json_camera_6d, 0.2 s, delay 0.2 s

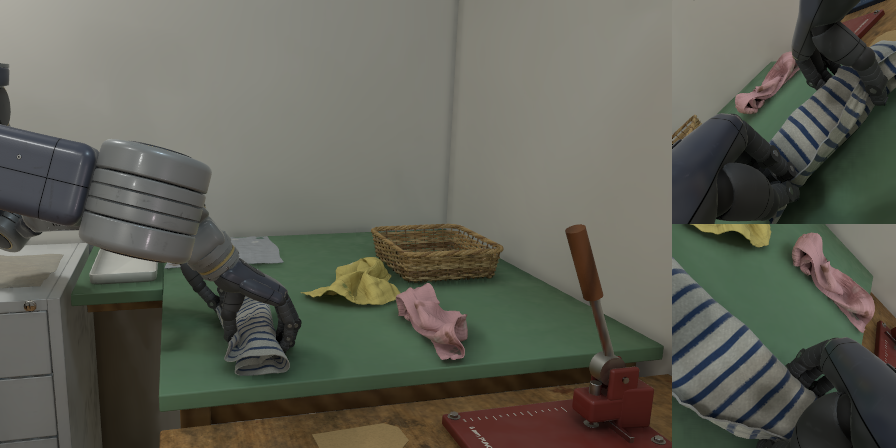R -113 174 921, -1 98 21, 93 -7 37, 47, tips 15 14 124, 21 77 125, 4 76 125, -12 73 122, -28 72 109. L -184 137 1032, 32 93 16, -94 30 17, 0, tips 15 -43 125, 22 -52 126, 2 -48 124, -13 -47 122, -28 -49 109. Base. Camera 385, 2 -98 -21
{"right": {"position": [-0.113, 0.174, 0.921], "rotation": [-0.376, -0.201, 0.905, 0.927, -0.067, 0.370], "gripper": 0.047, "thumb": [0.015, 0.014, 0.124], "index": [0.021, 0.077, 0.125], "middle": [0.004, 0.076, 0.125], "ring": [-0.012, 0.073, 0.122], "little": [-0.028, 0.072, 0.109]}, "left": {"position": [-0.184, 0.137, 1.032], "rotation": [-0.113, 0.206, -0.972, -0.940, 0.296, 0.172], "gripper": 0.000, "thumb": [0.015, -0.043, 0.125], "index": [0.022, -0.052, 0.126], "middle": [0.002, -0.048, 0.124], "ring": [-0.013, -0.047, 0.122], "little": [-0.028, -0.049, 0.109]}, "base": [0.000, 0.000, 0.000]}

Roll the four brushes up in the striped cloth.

{"right": {"position": [-0.113, 0.174, 0.921], "rotation": [-0.377, -0.201, 0.904, 0.926, -0.067, 0.371], "gripper": 0.032, "thumb": [0.016, 0.034, 0.121], "index": [0.021, 0.068, 0.124], "middle": [0.004, 0.070, 0.124], "ring": [-0.012, 0.071, 0.121], "little": [-0.028, 0.072, 0.109]}, "left": {"position": [-0.184, 0.137, 1.032], "rotation": [-0.113, 0.206, -0.972, -0.939, 0.296, 0.172], "gripper": 0.000, "thumb": [0.020, -0.081, 0.102], "index": [0.018, -0.028, 0.114], "middle": [0.005, -0.040, 0.120], "ring": [-0.013, -0.047, 0.122], "little": [-0.027, -0.049, 0.109]}, "base": [0.000, 0.000, 0.000]}
